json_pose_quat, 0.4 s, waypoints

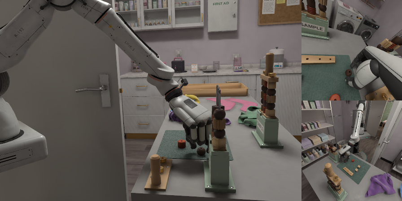R 619 -376 837, 13 1 -99, 5 -100 -1, 25, tips 21 34 176, 21 99 178, 9 62 105, -14 57 94, -30 55 85. Base. Camera -71 -904 1187, 65 74 -20, 74 -67 -5
{"arm": {"position": [0.619, -0.376, 0.837], "rotation": [0.005, -0.998, -0.024, -0.066], "gripper": 0.025, "thumb": [0.021, 0.034, 0.176], "index": [0.021, 0.099, 0.178], "middle": [0.009, 0.062, 0.105], "ring": [-0.014, 0.057, 0.094], "little": [-0.030, 0.055, 0.085]}, "base": [0.000, 0.000, 0.000]}

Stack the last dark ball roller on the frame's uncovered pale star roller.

{"arm": {"position": [0.619, -0.376, 0.826], "rotation": [0.004, -0.997, -0.024, -0.066], "gripper": 0.024, "thumb": [0.020, 0.034, 0.176], "index": [0.021, 0.098, 0.178], "ring": [-0.014, 0.057, 0.093]}}
